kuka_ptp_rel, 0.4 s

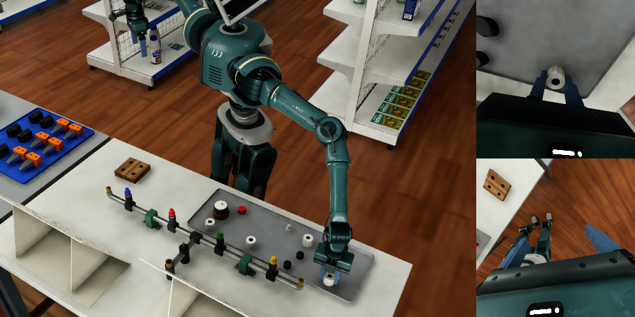R joints -11 113 36 129 -58 93 -131, 300 -296 1226, 0 0 -100, 0 -100 0, 110. L joints 101 112 -141 56 -68 54 -22, 52 749 869, 0 1 -100, -63 77 0, 33. Torso joints 506. Base. Camera 721 1441 2127, -34 -68 -65, -90 44 1

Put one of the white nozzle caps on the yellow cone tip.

R: PTP_REL {A1 -0.05, A2 -0.03, A3 -0.05, A4 0.07, A5 -0.08, A6 -0.07, A7 0.03}
L: PTP_REL {A1 -13.19, A2 4.26, A3 17.96, A4 10.52, A5 -5.55, A6 4.18, A7 17.99}
L: GRIP(20.9)
